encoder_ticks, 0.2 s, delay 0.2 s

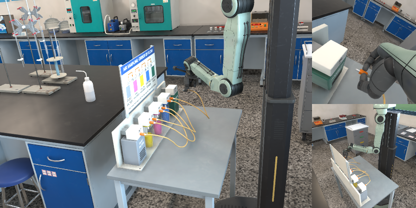R joints 45 -1 107 -21 -76 54, 393 -385 173, 20 1 -98, -10 -99 -4, 1, tips 22 41 129, 25 68 131, 8 54 76, -14 52 67. Torso joints 832. Base. Camera 72 1459 895, 26 -88 -39, -97 -25 -9
2564,2040,3265,1814,1184,2666,1,22,41,129,25,68,131,8,54,76,-14,52,67,832,0,0,2048

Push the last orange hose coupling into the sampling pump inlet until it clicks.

2533,2080,3201,1808,1205,2679,0,26,64,115,29,48,117,8,53,77,-14,52,68,832,0,0,2048
